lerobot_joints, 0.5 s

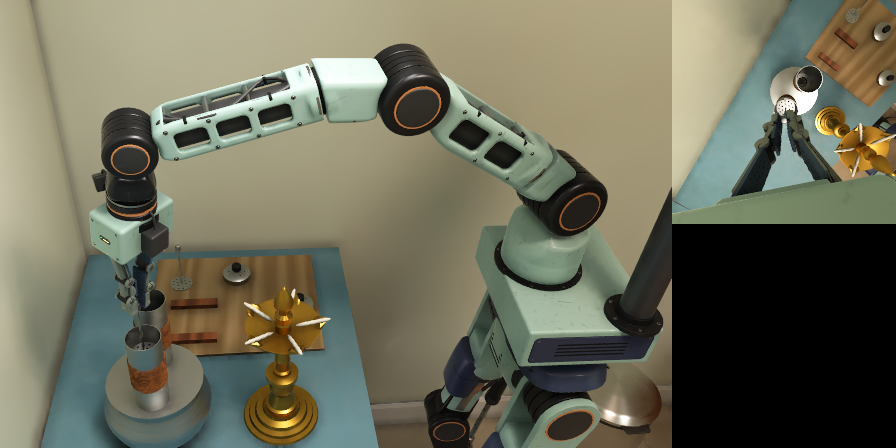R joints -13 50 -6 55 0 71 47, 692 93 344, 10 -7 -99, -62 -79 -1, 10. Torso joints 452. Base. Camera 511 828 1053, -12 -78 -61, -99 10 6
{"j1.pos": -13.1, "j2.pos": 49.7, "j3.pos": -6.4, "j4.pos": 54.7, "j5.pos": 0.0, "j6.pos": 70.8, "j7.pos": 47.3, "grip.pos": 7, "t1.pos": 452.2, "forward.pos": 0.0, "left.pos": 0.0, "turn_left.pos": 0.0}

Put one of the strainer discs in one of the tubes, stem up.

{"j1.pos": -13.3, "j2.pos": 53.1, "j3.pos": -6.4, "j4.pos": 60.4, "j5.pos": 0.2, "j6.pos": 61.7, "j7.pos": 47.8, "grip.pos": 0, "t1.pos": 452.3, "forward.pos": 0.0, "left.pos": -0.1, "turn_left.pos": 0.0}
